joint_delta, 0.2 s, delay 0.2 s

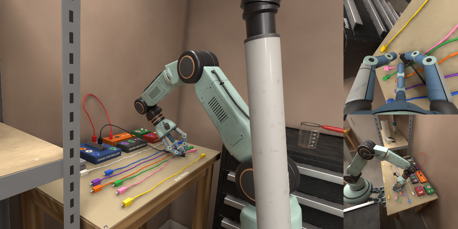R joints 18 28 86 -21 93 -29, 340 -220 30, -68 -20 -71, 68 19 -71, 22, tips 0 -19 146, 17 10 147, -17 10 147. Torso joints 127. Base. Camera -112 595 356, 53 -83 -19, -83 -55 8

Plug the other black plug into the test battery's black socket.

R501506512500483506501t500499500i501500500m500500500 B500500500
